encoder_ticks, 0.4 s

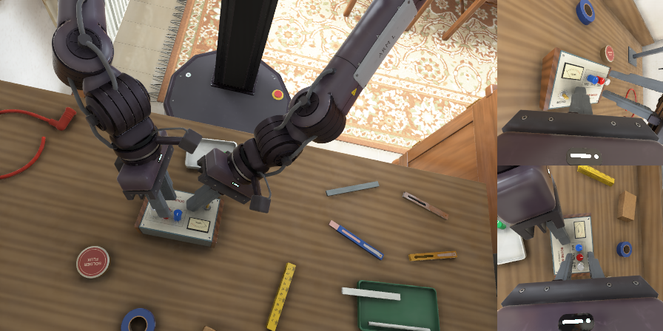R joints 25 8 -25 57 -35 -40 142, 617 -66 892, 36 34 -87, 92 -1 38, 28. L joints 31 8 -51 43 -24 -6 -102, 599 -21 853, 44 -57 -70, -5 -79 61, 0. Torso joints 945. Camera 771 13 1517, -38 8 -92, -16 98 15
2338,2142,1764,2692,1650,1593,3669,28,2404,2143,1466,2538,1774,1982,884,0,945

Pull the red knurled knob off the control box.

2377,2120,1755,2600,1676,1636,3630,28,2409,2129,1461,2534,1779,1972,883,5,944
